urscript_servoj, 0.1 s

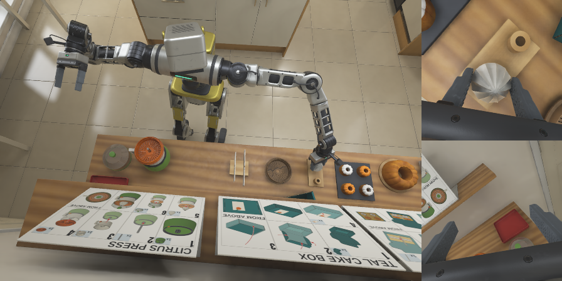R joints -11 67 82 140 -92 92 47, 308 -385 488, 94 2 -33, -9 -94 -32, 110. L joints 67 100 -108 68 -67 32 -2, 252 734 52, 30 24 -92, 61 -79 -1, 56. Torso joints 447. Base. Camera 627 251 1222, -31 -8 -95, -24 97 0
servoj([-0.1843, 1.1707, 1.4243, 2.4467, -1.5973, 1.6029, 0.8188]) # right
rq_move(0) # right
servoj([1.1686, 1.7427, -1.8908, 1.1910, -1.1754, 0.5572, -0.0379]) # left
rq_move(125) # left
set_torso([0.447])
set_base([0.000, 0.000, 0.0000])

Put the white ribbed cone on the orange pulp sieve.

servoj([-0.1844, 1.1717, 1.4239, 2.4446, -1.5971, 1.6026, 0.8180]) # right
servoj([1.2019, 1.8321, -1.8215, 1.3775, -1.3628, 0.6106, 0.0685]) # left
rq_move(148) # left
set_base([0.000, 0.000, 0.0003])
